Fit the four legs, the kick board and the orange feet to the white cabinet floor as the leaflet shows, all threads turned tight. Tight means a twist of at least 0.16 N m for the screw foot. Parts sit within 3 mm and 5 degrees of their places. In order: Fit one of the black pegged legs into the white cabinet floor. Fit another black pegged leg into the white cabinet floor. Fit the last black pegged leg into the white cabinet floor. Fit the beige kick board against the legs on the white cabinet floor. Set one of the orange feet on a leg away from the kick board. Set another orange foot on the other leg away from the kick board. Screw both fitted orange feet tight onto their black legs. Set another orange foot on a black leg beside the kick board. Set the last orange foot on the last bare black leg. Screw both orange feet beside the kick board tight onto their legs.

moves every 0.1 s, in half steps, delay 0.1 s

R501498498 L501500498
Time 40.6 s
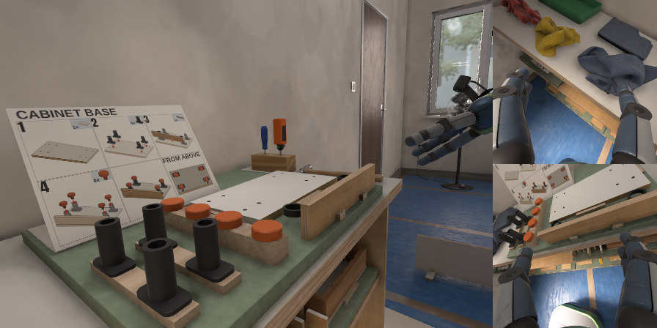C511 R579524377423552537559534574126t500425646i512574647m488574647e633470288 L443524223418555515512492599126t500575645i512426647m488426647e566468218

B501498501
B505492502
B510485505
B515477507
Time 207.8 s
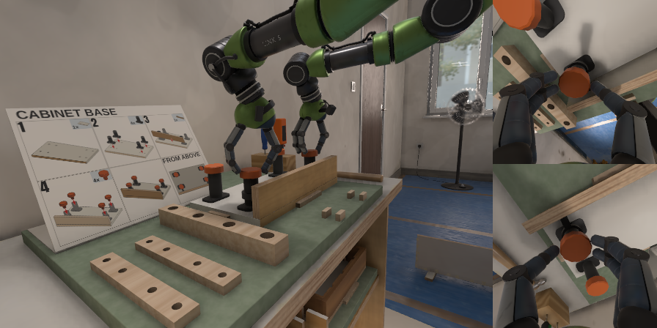C511 R547532456488599493415486449053t500465645i512534646m488536647e613457409 L500531401486599498597514518053t500535645i512464647m488465647e552457339

R528448501509506505500m500504500 L503446457509494511500m500494500
R548448503516510509500 L502448432515490519500m500499500
R577456507525514514500 L503454398524484527500
R601462510532520521500 L505460372531482534500t500500501
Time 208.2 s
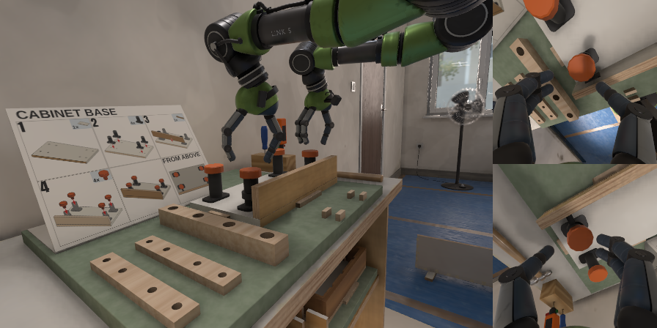C511 R553524458484599501413486452064t500459646i512540647m488540647e622466405 L500523392477597504595521523064t500541645i512461647m488460647e561469328

R618468512537522525500 L504464353537480539500
R627470515540524528500 L505464345540478542500
R628470516540524531500 L505464345542478540500
R627472518540524531500 L504466350543480539500
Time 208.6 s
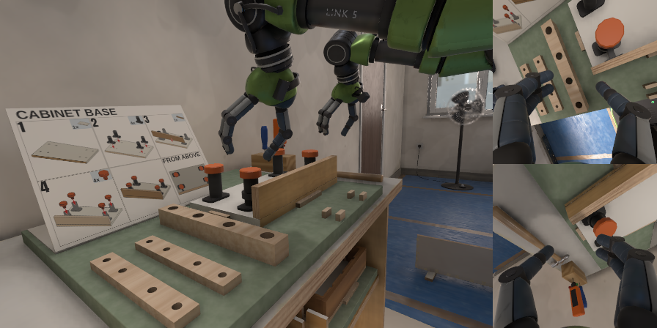C511 R572519460471593524410482460064t500459646i512540647m488540647e644479394 L500517369456587521585534540063t500541646i512460647m488460647e580482305

R624472518538522532500 L502470367539482535500
R620474517538522532500 L501476388533486530500
R607476516533518530500 L502482421522490520500
R588480513527514524500 L502488450515494513500
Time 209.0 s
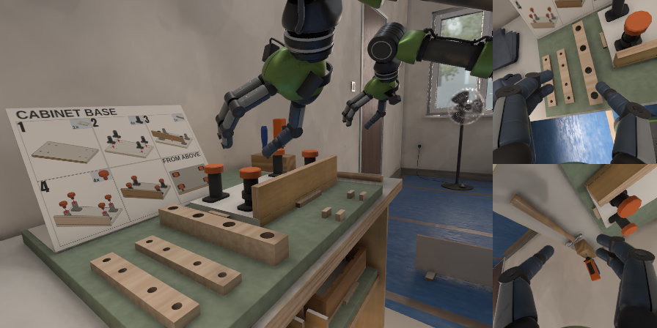C511 R590514464460579546410473467064t500459646i512540647m488540647e664485382 L500513350440574532576538554063t500541646i512460647m488460647e598485293

R563486508519510517500 L502494474
R541492505513508512500 L499498489
R523494502
hold
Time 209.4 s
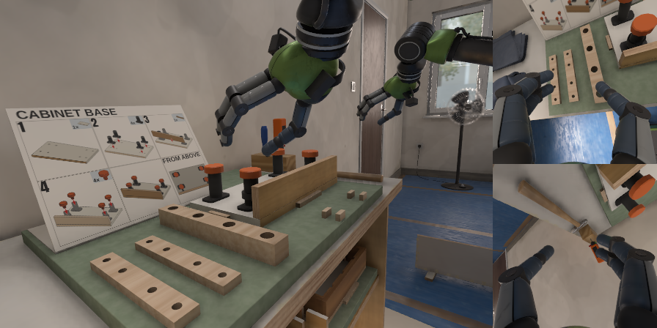C511 R599512465456571554410469468064t500459646i512540647m488540647e672485376 L499512347438571534574538556063t500541646i512460647m488460647e601485292

hold
hold
hold
hold
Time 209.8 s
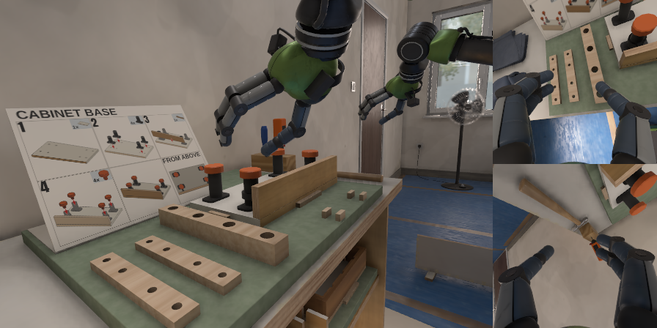C511 R599512465456571555410469468064t500459646i512540647m488540647e673485375 L499512347438571534574538556063t500541646i512460647m488460647e601485292

hold
hold
hold
hold
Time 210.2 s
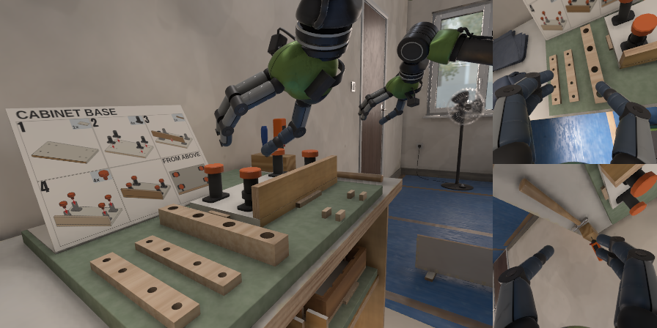C511 R599512465456571555410469468064t500459646i512540647m488540647e673485375 L499512347438571534574538556063t500541646i512460647m488460647e601485292

hold
hold
hold
hold
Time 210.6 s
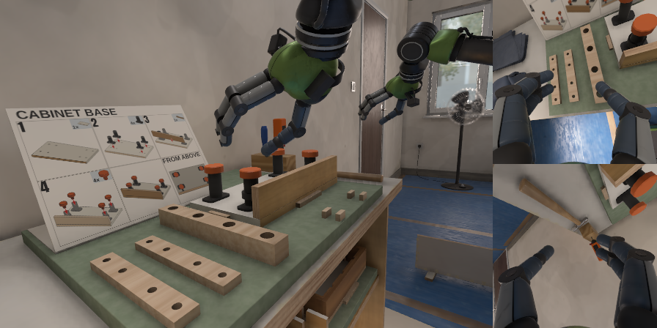C511 R599512465456571555410469468064t500459646i512540647m488540647e673485375 L499512347438571534574538556063t500541646i512460647m488460647e601485292

done
